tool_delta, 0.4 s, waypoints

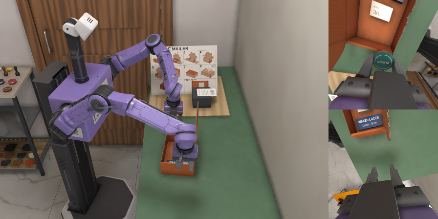R 54 993 927, 2 99 16, 99 1 -13, 37. L 15 1075 1310, -1 100 1, -100 -1 3, 54. Base. Camera 2000, -2 60 80, 100 3 0

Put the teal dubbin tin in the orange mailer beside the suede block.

R500500500500500500500 L557471519501501512494 B500500500
